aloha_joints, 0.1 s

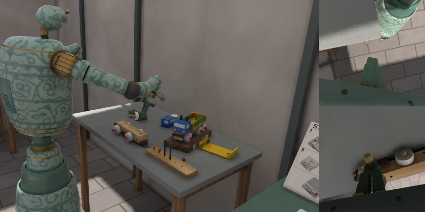R joints 67 34 -63 67 127 -132 -87, 498 -265 99, -36 10 -93, -26 -96 0, 5. L joints 72 72 -65 109 141 -113 -46, 394 324 223, -17 -29 -94, -87 49 0, 0. Torso joints 355. Base. Camera -518 -1414 658, 67 67 -31, 71 -70 4
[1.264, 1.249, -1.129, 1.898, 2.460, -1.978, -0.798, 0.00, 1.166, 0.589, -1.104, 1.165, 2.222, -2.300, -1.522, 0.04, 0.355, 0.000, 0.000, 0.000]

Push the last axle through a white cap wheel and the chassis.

[1.261, 1.254, -1.127, 1.898, 2.460, -1.974, -0.806, 0.00, 1.168, 0.588, -1.107, 1.169, 2.224, -2.301, -1.516, 0.00, 0.355, 0.003, -0.042, -0.055]
